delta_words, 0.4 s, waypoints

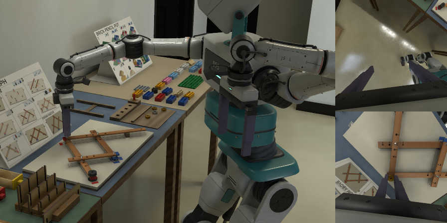R -359 874 1840, 0 100 0, 31 0 -95, 22. L 202 622 1288, 0 100 0, -35 0 94, 128. Base. Camera 942, 1 39 92, 100 -4 0

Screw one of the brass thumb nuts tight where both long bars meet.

R down 7 close 22 L right 0
